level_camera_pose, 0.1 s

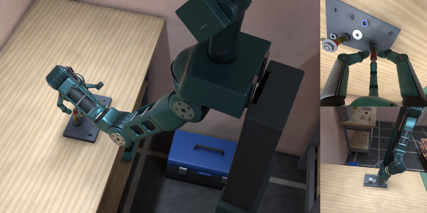R -231 1340 1137, 0 100 0, -37 0 -93, 26, tips 0 -21 152, 18 11 152, -18 11 152. Base. Camera 1432, 4 75 66, 100 -5 0
R442835534500600500463500407026t500500500i500500500m500500500 B500500500

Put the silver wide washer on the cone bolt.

R442830534500600500463500407026
